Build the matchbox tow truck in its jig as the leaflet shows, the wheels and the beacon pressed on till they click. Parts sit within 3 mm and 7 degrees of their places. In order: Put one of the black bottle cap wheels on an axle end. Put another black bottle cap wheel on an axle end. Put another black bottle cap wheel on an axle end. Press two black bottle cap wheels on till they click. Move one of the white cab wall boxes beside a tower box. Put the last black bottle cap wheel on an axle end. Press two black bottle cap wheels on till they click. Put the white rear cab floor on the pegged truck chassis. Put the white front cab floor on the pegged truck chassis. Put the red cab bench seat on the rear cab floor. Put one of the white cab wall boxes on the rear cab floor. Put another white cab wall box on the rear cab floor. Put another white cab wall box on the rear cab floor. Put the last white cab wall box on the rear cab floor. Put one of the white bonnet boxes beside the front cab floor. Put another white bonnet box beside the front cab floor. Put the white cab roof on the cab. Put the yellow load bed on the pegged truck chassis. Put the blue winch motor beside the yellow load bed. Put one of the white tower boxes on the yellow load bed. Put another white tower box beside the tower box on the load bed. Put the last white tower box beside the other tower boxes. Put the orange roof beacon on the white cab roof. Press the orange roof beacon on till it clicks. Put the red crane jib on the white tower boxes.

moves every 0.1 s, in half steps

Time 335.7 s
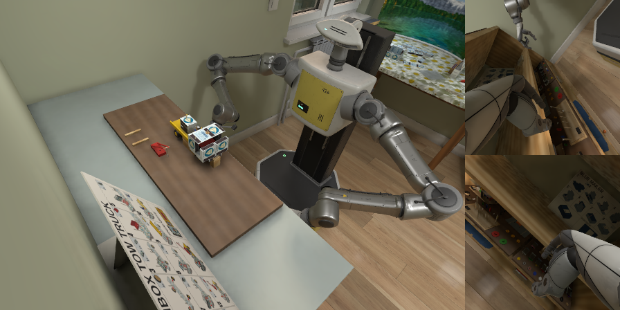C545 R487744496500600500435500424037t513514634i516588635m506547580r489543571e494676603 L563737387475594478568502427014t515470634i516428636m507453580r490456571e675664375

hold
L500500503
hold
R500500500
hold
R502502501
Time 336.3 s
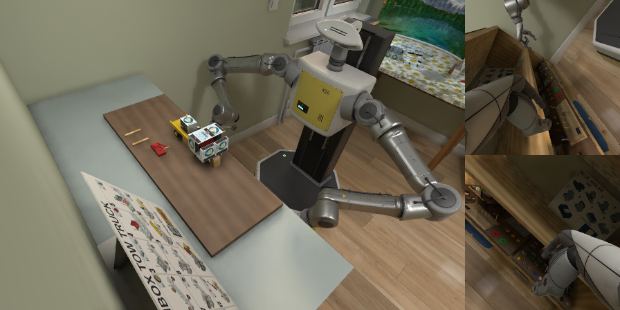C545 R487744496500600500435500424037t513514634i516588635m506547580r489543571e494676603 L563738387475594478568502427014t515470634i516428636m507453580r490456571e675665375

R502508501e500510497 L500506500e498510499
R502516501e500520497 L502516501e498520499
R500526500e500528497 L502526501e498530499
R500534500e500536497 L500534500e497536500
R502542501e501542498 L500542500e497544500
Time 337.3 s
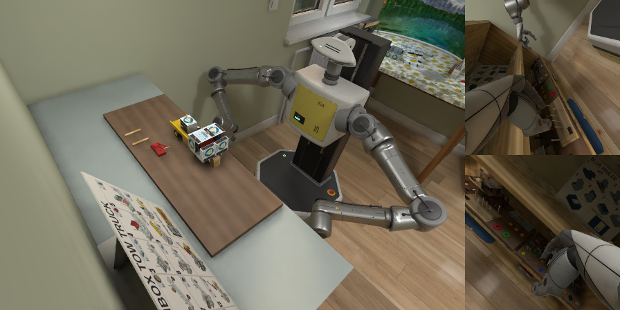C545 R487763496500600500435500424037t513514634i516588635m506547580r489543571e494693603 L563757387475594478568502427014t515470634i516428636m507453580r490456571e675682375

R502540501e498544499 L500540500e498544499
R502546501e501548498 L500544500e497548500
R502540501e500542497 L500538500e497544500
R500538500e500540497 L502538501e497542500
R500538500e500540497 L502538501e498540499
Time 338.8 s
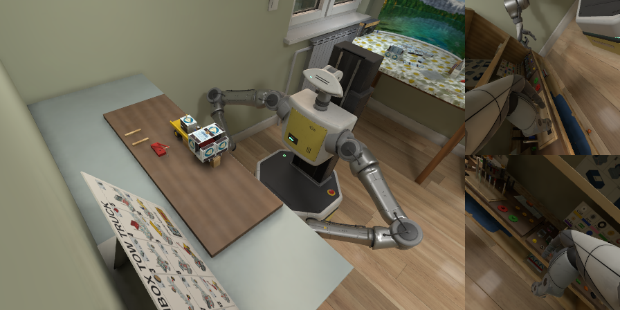C545 R487797496500600500435500424037t513514634i516588635m506547580r489543571e494727603 L563791387475594478568502427014t515470634i516428636m507453580r490456571e675716375

R502538501e498540499 L500538500e498542499
R502540501e498542499 L500538500e498544499
R500536500e498540499 L500534500e498542499
R500526500e497534500 L500526500e500534500
R502516501e498522499 L502516501e498522499
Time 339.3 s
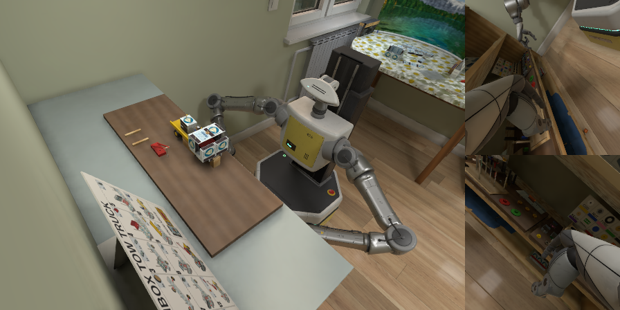C545 R487806496500600500435500424037t513514634i516588635m506547580r489543571e494737603 L563800387475594478568502427014t515470634i516428636m507453580r490456571e675726375

R502508501 L502508501
hold
hold
hold
hold
L500522503498500503500
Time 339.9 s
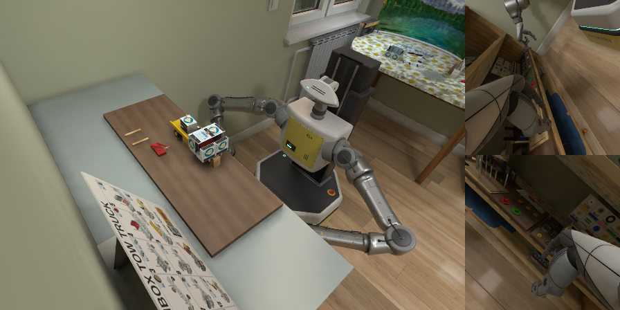C545 R487807496500600500435500424037t513514634i516588635m506547580r489543571e494739603 L563800387475594478568502427014t515470634i516428636m507453580r490456571e675727375

L502548504494498505500
L502572504486494512500
L503584507480492518500
L504588508477492523500
L503586507475490524500
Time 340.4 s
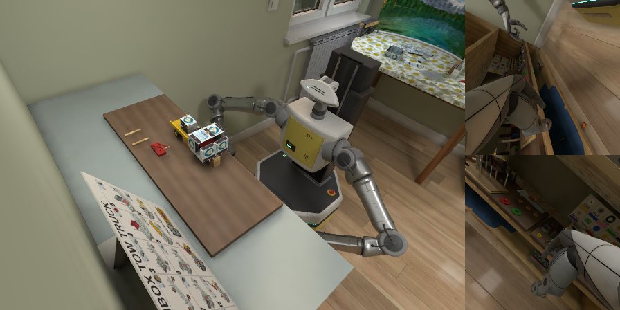C545 R487807496500600500435500424037t513514634i516588635m506547580r489543571e494739603 L563819387465587466572501430014t515470634i516428636m507453580r490456571e680747382

L502584504474490526500
L502582504473490525500
L500586503473488525500
L497590500473488525500
L492596497474490523500
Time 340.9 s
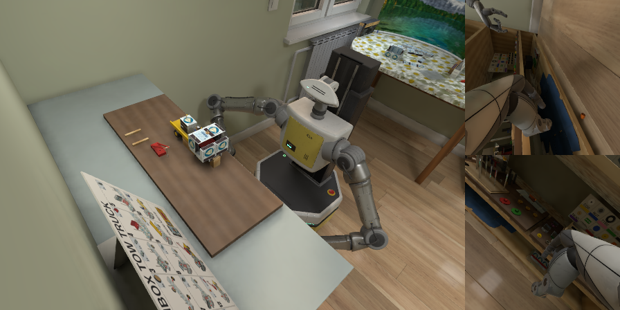C545 R487807496500600500435500424037t513514634i516588635m506547580r489543571e494739603 L562841387453568445577502437014t515470634i516428636m507453580r490456571e686780410

L487602494478492521500
L481602489486494512500
L476596483
L472582480
L474566481
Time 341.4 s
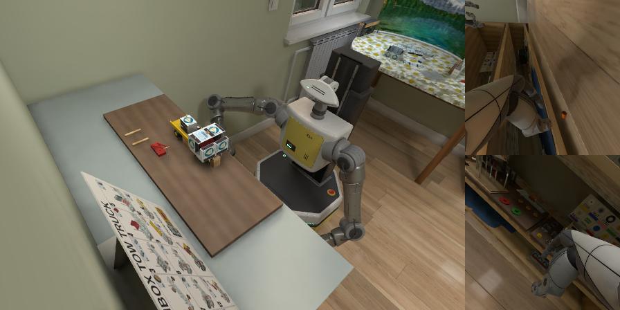C545 R487807496500600500435500424037t513514634i516588635m506547580r489543571e494739603 L557866383449558436580504439014t515470634i516428636m507453580r490456571e672796428

L479548485
L485534490
L492516494
L497504498
hold
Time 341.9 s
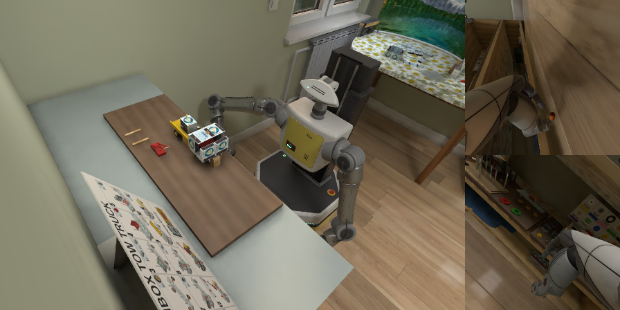C545 R487807496500600500435500424037t513514634i516588635m506547580r489543571e494739603 L553874381449558436580503440014t515470634i516428636m507453580r490456571e664798428

hold
L490510490
L479520481
L478520479499502502500
R500498500 L486516482
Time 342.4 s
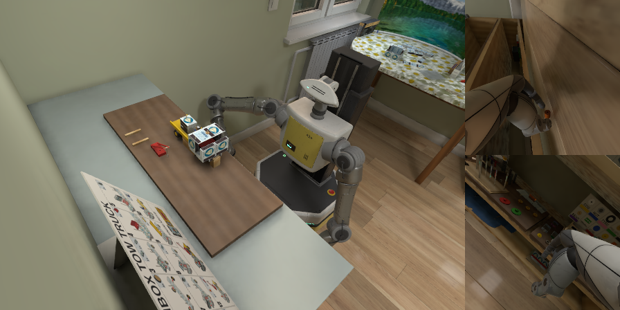C545 R487807496500600500435500424037t513514634i516588635m506547580r489543571e494739603 L549878377448557436579504439014t515470634i516428636m507453580r490456571e657798426

L490508490
hold
L500498500
hold
L500498500500498500500t500498500i500501500
L500498503500492500500t501495500i500505500
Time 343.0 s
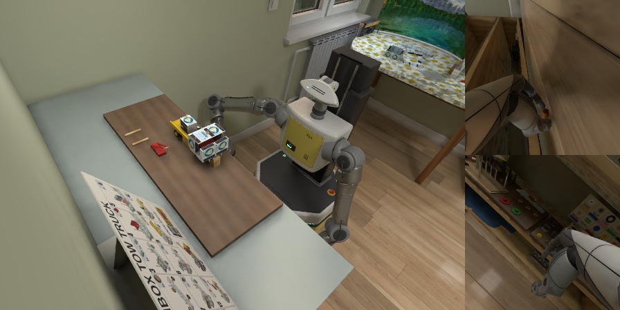C545 R487807496500600500435500424037t513514634i516588635m506547580r489543571e494739603 L549879376449557436580503440013t515469634i516428636m507453580r490456571e654798426

L504500505500484500500
Lt501496500i500505500
Lt501496500i501505500
Lt501496500i501505500
Lt501495500i501505500
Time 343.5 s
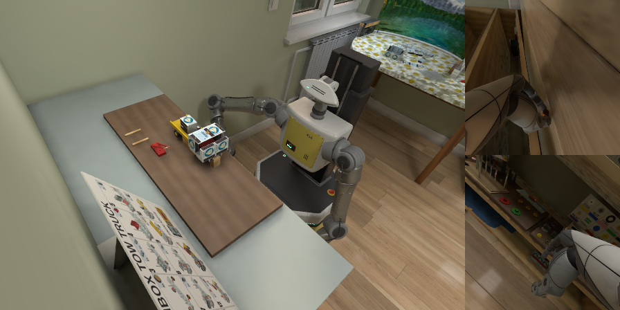C545 R487807496500600500435500424037t513514634i516588635m506547580r489543571e494739603 L549879376453557432584503445004t516465635i517436636m507453580r490456571e655800432

Lt501494500i500505500
Lt501496500i500501500
Lt501494498i500505498m500500499r500500499
Lt502490496i501509496m500500496r500500497
hold
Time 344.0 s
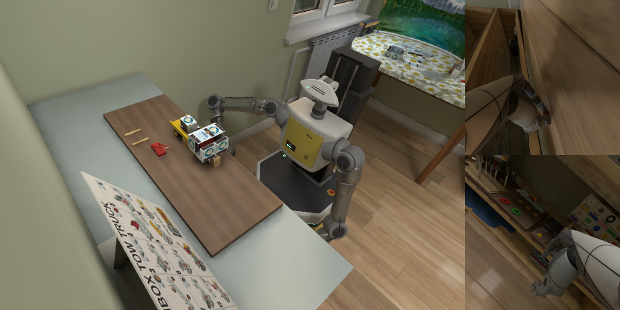C545 R487807496500600500435500424037t513514634i516588635m506547580r489543571e494739603 L549879376453557432584503445002t516464635i517439635m507452578r490456569e655800432

Lt501488497i501509498m500500497r500500497
Lt501488497i501508498m500500497r500500497
Lt501488497m500500497r500500497
Lt501488497m500500497r500500497
Lt501488497m500500497r500500497
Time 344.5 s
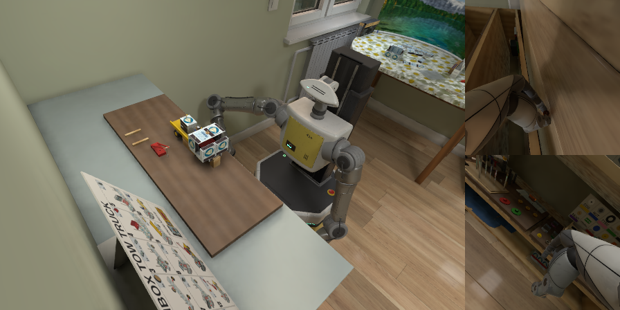C545 R487807496500600500435500424037t513514634i516588635m506547580r489543571e494739603 L549879376453557432584503445002t516464635i517439636m507452573r490456565e655800432

hold
Lt501488496m500500497r500499497
L500496503t501488496m500500497
L502492504t501488496m500500497
L507488505t500491498i501508498m500499498r499499499
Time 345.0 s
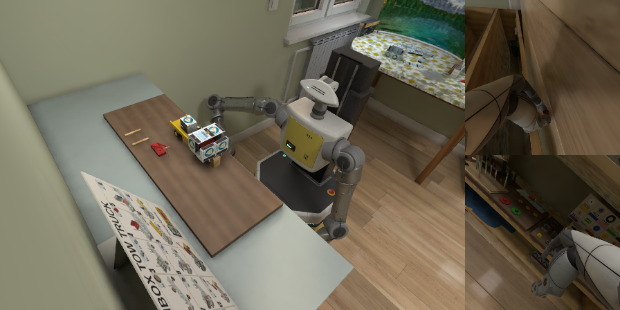C545 R487807496500600500435500424037t513514634i516588635m506547580r489543571e494739603 L550878377453557432584503445001t516463634i517438636m507452569r490455561e655800432

L511486508t500494499i501506498m500499500r499499500
L520480514t500495499i501506498m500500502r500500502
L525476520t500494498m500501503r500500503
L531476525t500494498i501505498m500501503
L531478525
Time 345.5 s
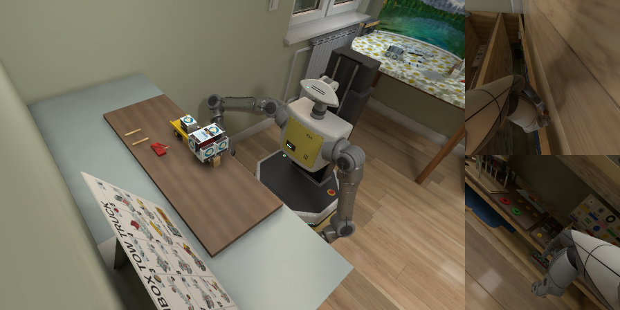C545 R487807496500600500435500424037t513514634i516588635m506547580r489543571e494739603 L556872382454557433584503445002t516463634i517438636m507452572r489455564e665800435

L527482521
L518486516
L511494508
L503498502t500494499m500500501r500501501
hold
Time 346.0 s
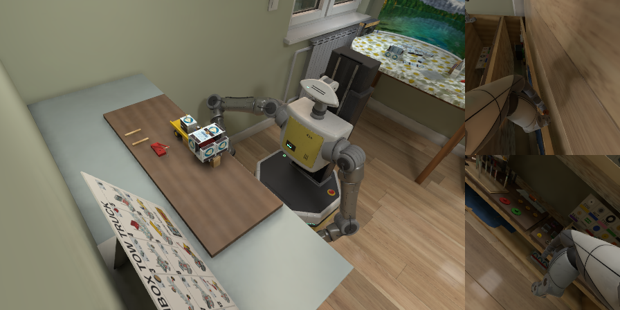C545 R487807496500600500435500424037t513514634i516588635m506547580r489543571e494739603 L559870385453557433584503445002t516463635i517438636m507452573r489455565e672800437

hold
L501478506
L504456512t500494498
L503436520t500494498
L503422524t500494498
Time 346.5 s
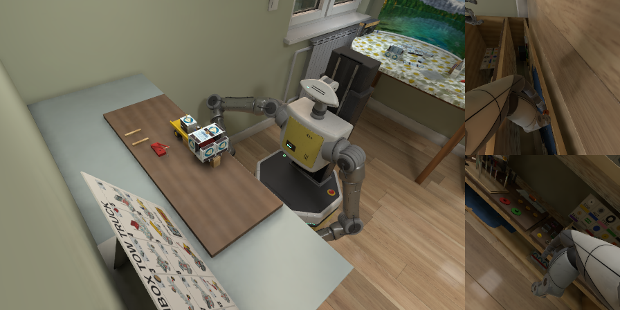C545 R487807496500600500435500424037t513514634i516588635m506547580r489543571e494739603 L560860388454557433584503445002t516463635i517438636m507452573r489456565e676799438

L501410526t500495499e537490507
L499406526t500494498i501506498e531492505
L495404524t500493498i501507498e525490496
L495404521t500492498i501508498m500500499r500499499e518490488
L491404520t500491498i501509498m500500498r500499498e510490483
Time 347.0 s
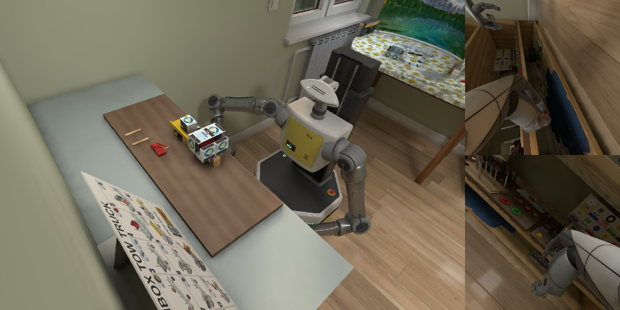C545 R487807496500600500435500424037t513514634i516588635m506547580r489543571e494739603 L559835394454557433584503445001t516463635i517438636m507452573r489455564e685796437

L489406519t500490497i501510497m500500497e502492480
L487412518t500490497m500500497r500499497e495492479
L488424516t500490497m500499497e492494480
L491440513t500491497i502508497e491496481
L493454510t499494498i501506498m500500501r500500501e490498486
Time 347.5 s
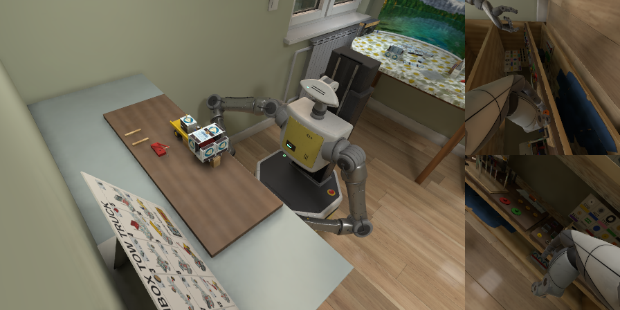C545 R487807496500600500435500424037t513514634i516588635m506547580r489543571e494739603 L556815399453557432584503445002t516463634i518438636m507451569r489454561e684794432

L497472505t499495498i501505498m500501502r500501502e494498491
L499490502t499494499m500501503r500501503e495498497
Lt500494499m500501503e498500499
Lt500494499
Lt500494498r500501501
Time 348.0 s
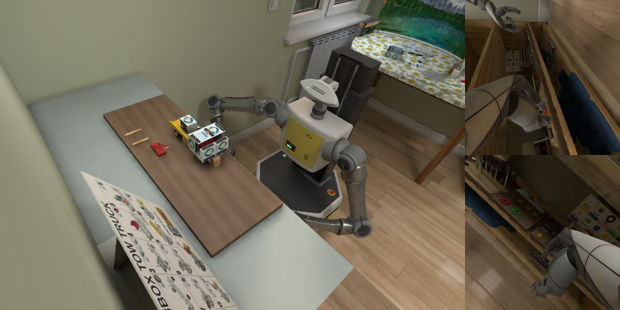C545 R487807496500600500435500424037t513514634i516588635m506547580r489543571e494739603 L556813399453557433584503445001t516463635i517438636m507453573r489455564e684794431

R500494500 L500494500t499494498
R500488500e500490500 L500490500t499494498e497490500
R502482501e500484500 L500484500t499494499e499482502
R502476501e500478500 L502476501t499494499e499476502
R502472501e500472500 L502470501t499494499e500472500
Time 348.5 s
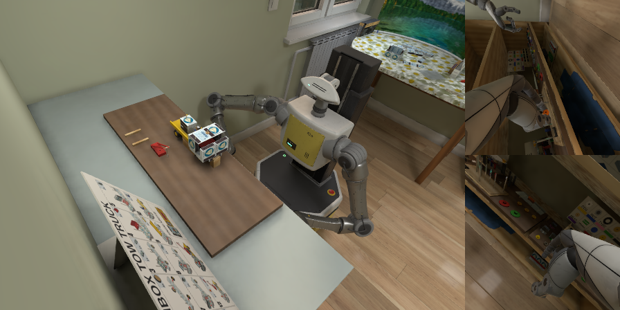C545 R487803497500600500435500424037t513514634i516588635m506547580r489543571e494735603 L556809399453557433584503445001t516463635i517438636m507453573r489456565e684791431

R500464500e500464500 L501464498t499494498e498464499
R500456500e498460499 L501458498t499494498e498460499
R500450500e498456499 L500452500t499494498e498458496
R500446500e498454499 L502446501t499494499e497456493
R500452500e498456499 L502452501t499494499m500500501e498458496
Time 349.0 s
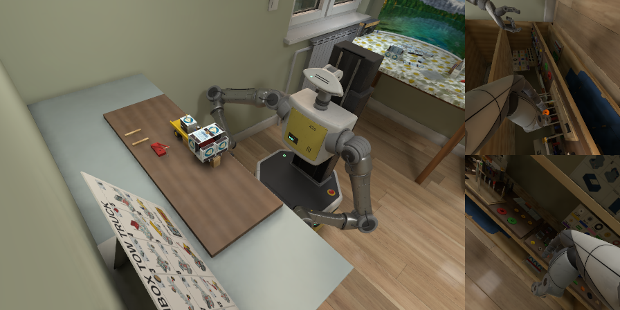C545 R487790497500600500435500424037t513514634i516588635m506547580r489543571e494724603 L556797399453557433584503445001t516463635i517438636m507453573r489456565e684780430

R502460501e498462499 L500460500t499494498e498460499
R502460501e500462500 L500460500t499494498e498460499
R501456498e498460499 L500456500t499494498e498460499
R500458500e500462497 L500458500t499494499e497460500
R500460500e501462498 L500458500t499494499e497460500
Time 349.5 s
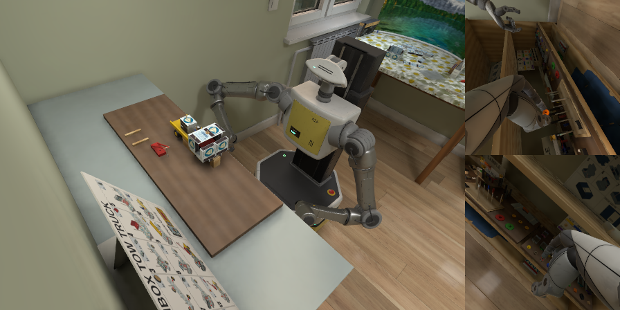C545 R487780497500600500435500424037t513514634i516588635m506547580r489543571e494713603 L556786399453557433584503445001t516463635i517438636m507453574r489456565e684770430

R502456501e500458500 L502456501t499494498e498458499
R502458501e498458499 L502458501t499494498e500458500
R500456500e498458499 L502458501t499494498e498458499
R501458498e500460497 L500458500t499494498e498460499
R503458500e501462498 L501458498t499494498e497460500
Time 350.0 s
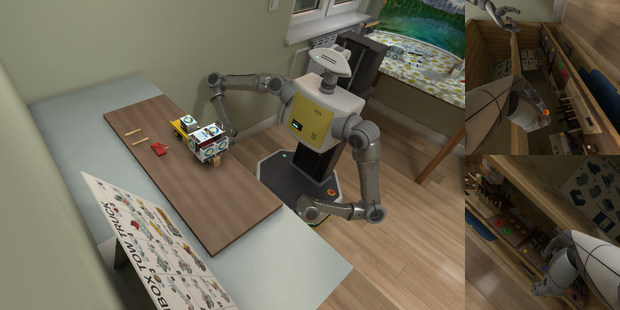C545 R487769496500600500435500424037t513514634i516588635m506547580r489543571e494702603 L556775399453557433584503445001t516463635i517438636m507453574r489456565e684758430

R502460501e501462498 L501460498t499494499e499460502
R500458500e500460500 L502460501t499494499e500460500
R500458500e500460500 L502460501t499494499e498460499
R502458501e500462500 L502460501t499494498e498460499
R502458501e500460500 L500458500t499494498e498460499
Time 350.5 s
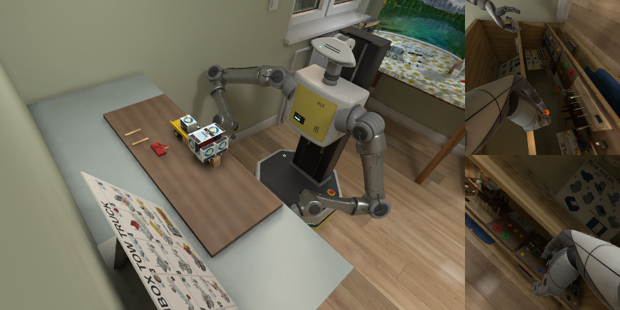C545 R487758497500600500435500424037t513514634i516588635m506547580r489543571e494691603 L556764399453557433584503445001t516463635i517438636m507453574r489456565e684748430

R500458500e500460497 L500458500t499494498e498460499
R500458500e500460497 L502458501t499494498e498460499
R503460500e500462497 L502460501t499494498e498460499
R503460500e501462498 L503460500t499494498e497460500
R500456500e500458500 L501456498t499494499e498458499
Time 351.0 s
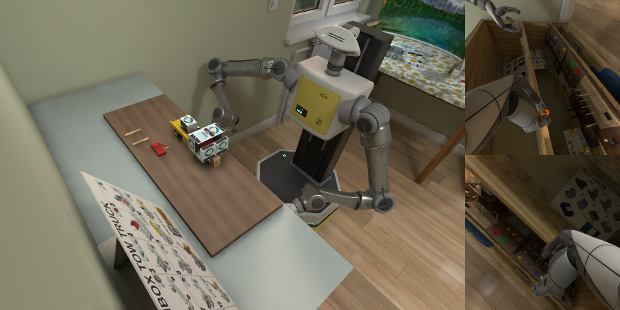C545 R487747496500600500435500424037t513514634i516588635m506547580r489543571e494681603 L556753399453557433584503445001t516463634i517438636m507453574r489456565e684737430

R500456500e500458500 L500456500t499494499e498458499
R502454501e500456500 L502454501t499494499e497458498
R502458501e500460500 L502458501t499494498e498460499
R502460501e500462500 L502460501t499494498e498460499
R503458500e500462497 L500460500t499494498e498460499
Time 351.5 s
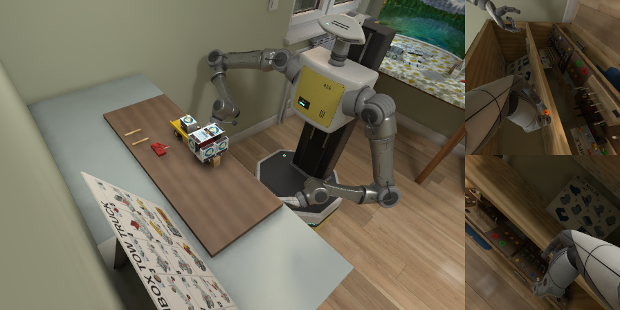C545 R487736497500600500435500424037t513514634i516588635m506547580r489543571e494669603 L556742399453557433584503445001t516463635i517438636m507453574r489456565e684726430

R503456500e498458499 L501456498t499494498e498460499
R500458500e500460497 L503458500t499494498e497460500
R500460500e501462498 L502460501t499494498e499460502
R502458501e501460498 L502458501t499494499e498458499
R502456501e498458499 L502456501t499494499e497458498
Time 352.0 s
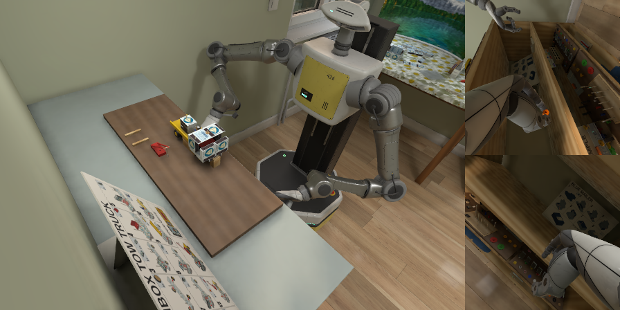C545 R487725497500600500435500424037t513514634i516588635m506547580r489543571e494659603 L556731399453557433584503445001t516463635i517438636m507453574r489456565e684715430

R502456501e498458499 L502458501t499494499e497460498
R502458501e500462497 L500460500t499494498e498460499
R501458498e501462498 L500460500t499494498e497460500
R501458498e500460497 L502458501t499494498e497458500
R502458501e500460497 L503458500t499494498e498458499
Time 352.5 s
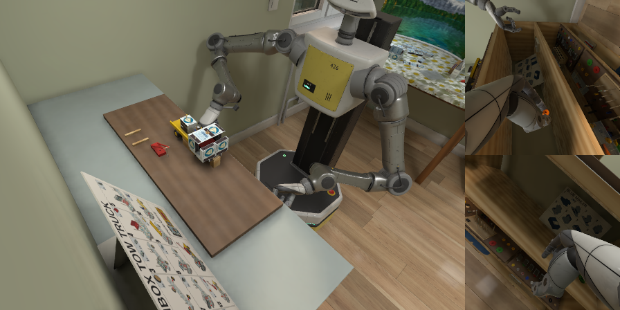C545 R487714496500600500435500424037t513514634i516588635m506547580r489543571e494648603 L556720399453557433584503445001t516463635i517438636m507453574r489456565e684704430

R502462501e500462500 L503462500t499494498e497460500
R502468501e501466498 L502468501t499494499e498462503
R502474501e501472498 L502474501t499494499e498468503
R502480501e501480498 L503480500t499494499e497478500
R503486500e500490497 L503488500t499494498e498488499
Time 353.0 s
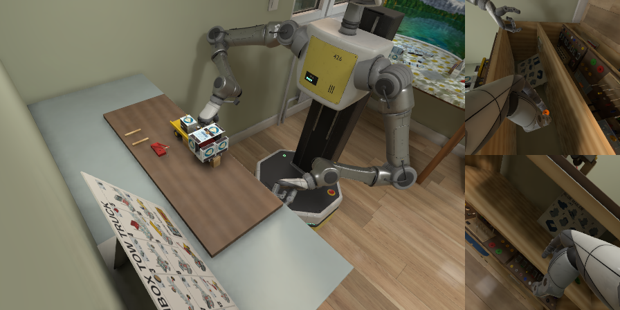C545 R487707497500600500435500424037t513514634i516588635m506547580r489543571e494639603 L556713399453557433584503445001t516463635i517438636m507453574r489456565e684695431

Lt499494498e497494498
L500496500t499494498
Lt499494498
Lt499494498
Lt499494498
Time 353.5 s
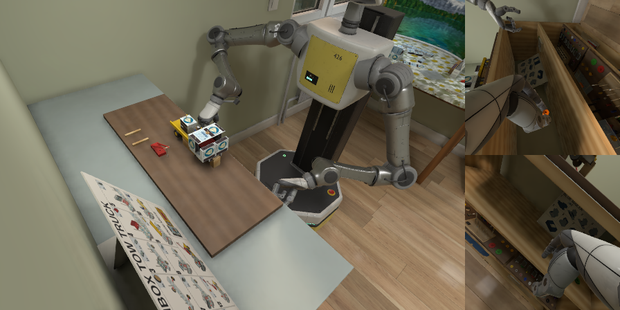C545 R487707496500600500435500424037t513514634i516588635m506547580r489543571e494639603 L556713399453557433584503445001t516463634i517438636m507453574r489456565e684694431

Lt499494499
R502492501 L502494501t499494499
R502484501e498486499 L502484501t499494499e497488500
R500474500e500476497 L503474500t499494498e497474500
R500466500e500466497 L503466500t499494498e497464500
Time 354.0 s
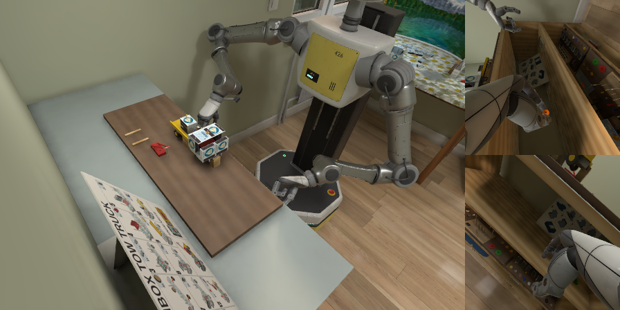C545 R487703496500600500435500424037t513514634i516588635m506547580r489543571e494636603 L556709399453557433584503445001t516463635i517438636m507453574r489456565e684691431

R502458501e498462499 L502460501t499494498e498460499
R502448501e498456499 L502450501t499494498e496458495
R503448500e498454499 L502448501t499494498e497458493
R503450500e498456499 L503450500t499494499e496458495
R502456501e498458499 L501454498t499494499e497458498
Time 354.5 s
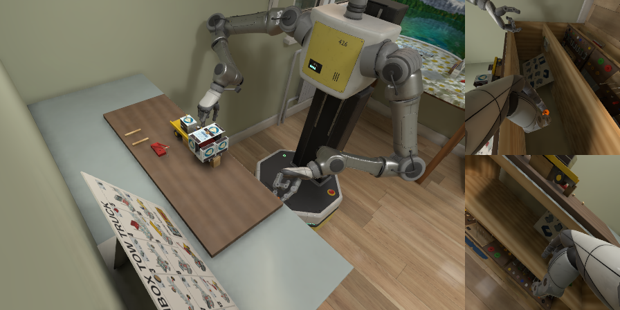C545 R487690496500600500435500424037t513514634i516588635m506547580r489543571e494624603 L556697399453557433584503445001t516463635i517438636m507453574r489456565e684680430

R502456501e498458499 L500456500t499494499e497458498
R500460500e500460497 L502460501t499494498e498460499
R500458500e500460497 L502458501t499494498e498460499
R503458500e501462498 L502460501t499494498e498460499
R503454500e498460499 L502456501t499494498e497458498
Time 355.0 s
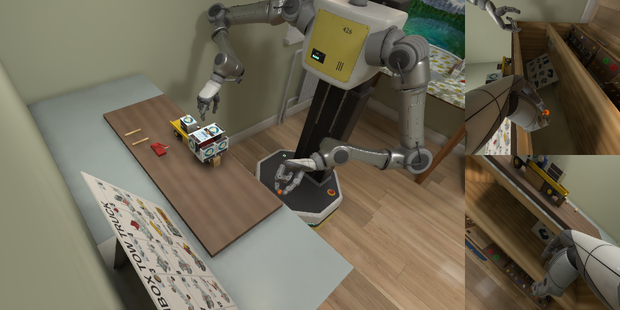C545 R487679496500600500435500424037t513514634i516588635m506547580r489543571e494613603 L556686399453557433584503445001t516463635i517438636m507453574r489456565e684669430

R502458501e498460499 L503458500t499494498e498460499
R502460501e498460499 L503458500t499494498e498460499
R502460501e500462497 L502462501t499494499e497460500
R503456500e500460497 L502458501t499494499e498458499
R503456500e498458499 L502456501t499494499e497458498
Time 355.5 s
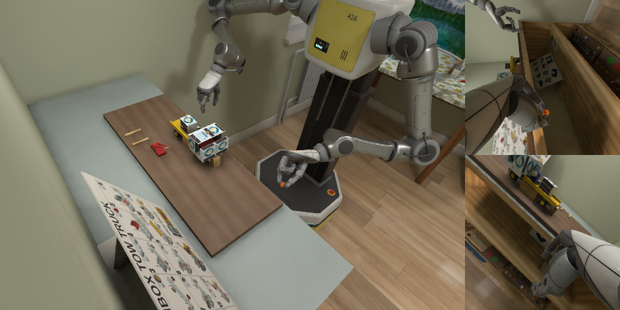C545 R487668496500600500435500424037t513514634i516588635m506547580r489543571e494602603 L556675399453557433584503445001t516463635i517438636m507453574r489456565e684658430

R502458501e500460497 L503456500t499494498e497458498
R502458501e500460500 L503458500t499494498e498460499
R502458501e498460499 L502458501t499494498e497460498
R503458500e500462497 L502460501t499494498e497460498
R503460500e500462497 L502460501t499494498e497460500
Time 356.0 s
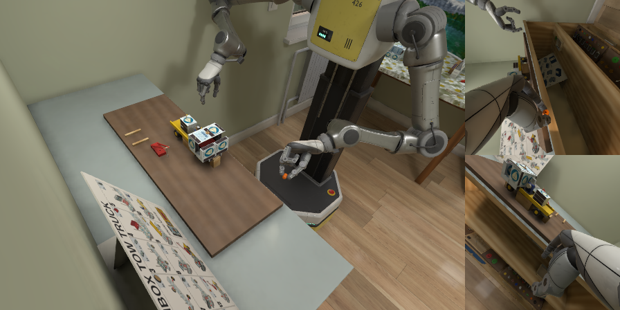C545 R487658496500600500435500424037t513514634i516588635m506547580r489543571e494591603 L556664399453557433584503445001t516463634i517438636m507453574r489456565e684647430

R502456501e500460497 L503458500t499494499e497458500
R502456501e500458500 L503456500t499494499e497458498
R502458501e500460497 L502458501t499494499e497460498
R503460500e500462497 L502460501t499494498e496462499
R503464500e500466497 L503466500t499494498e496462502
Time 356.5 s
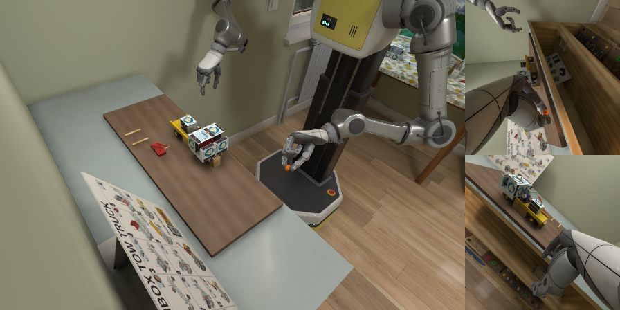C545 R487647496500600500435500424037t513514634i516588635m506547580r489543571e494580603 L556653399453557433584503445001t516463635i517438636m507453574r489456565e684637430

R502472501e502470497 L503474500t499494498e498464506
R502484501e501482498 L502484501t499494498e498476503
L502492501t499494498e497492498
Lt499494498e497500498
Lt499494499
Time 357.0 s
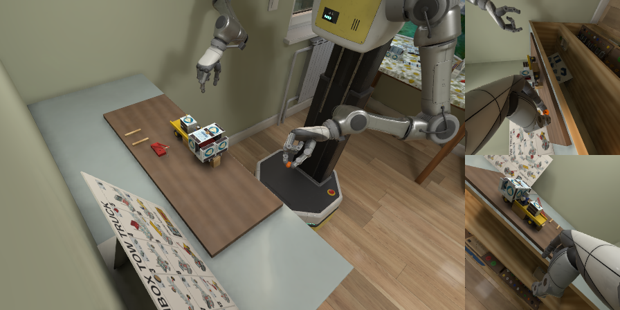C545 R487645496500600500435500424037t513514634i516588635m506547580r489543571e494576603 L556651399453557433584503445001t516463634i517438636m507453574r489456565e684632431

Lt499494499
Lt499494499
Lt499494498 B501500500
Lt499494498 B507500500
Lt499494498 B517500500
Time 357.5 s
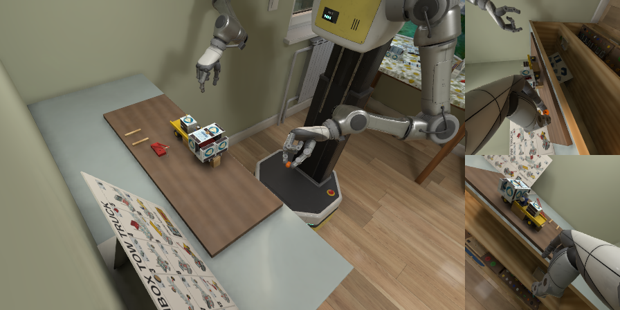C545 R486644496499600500435500424037t513514634i516588635m506547580r489543571e493576602 L555650398453557432584504445001t516463635i517438636m507453574r489456565e683632431

Lt499494498 B528500500
Lt499494498 B538500500
Lt499494499 B547499500
Lt499494499 B553499500
Lt499494499 B555500500
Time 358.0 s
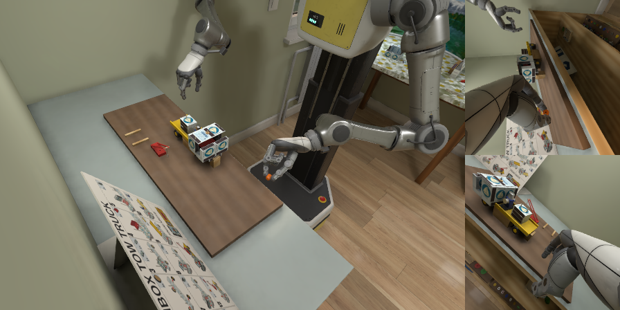C545 R467645481500600500435500424037t513514634i516588635m506547580r489543571e476576589 L536651383453557433584503445001t516463635i517438636m507453574r489456565e666632417

Lt499494498 B555500500
Lt499494498 B553499500
Lt499494498 B549499500
Lt499494498 B542500500
Lt499494498 B533500500
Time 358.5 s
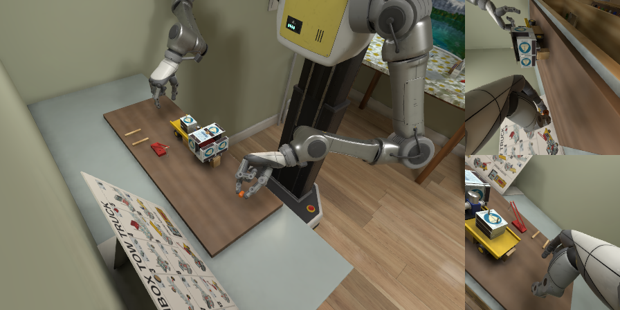C545 R447645464500600500435500424037t513514634i516588635m506547580r489543571e456576572 L516651367453557433584503445001t516463634i517438636m507453574r489456565e646632401

Lt499494498 B522500501
Lt499494499 B511500501
Lt499494499
Lt499494499
Lt499494498
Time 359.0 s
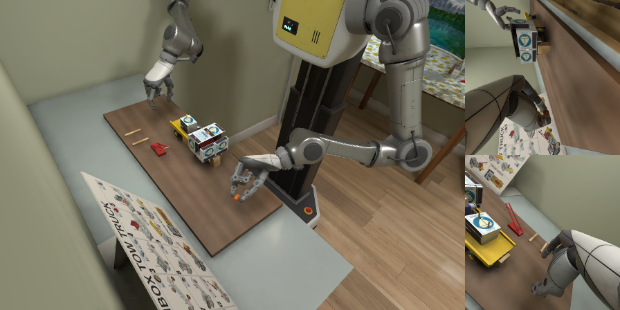C545 R444644462500600500435500424037t513514634i516588635m506547580r489543571e451576568 L513650365453557432584503445001t516463635i517438636m507453574r489456565e641631397

Lt499494498
Lt499494498
Lt499494498
Lt499494498
Lt499494499
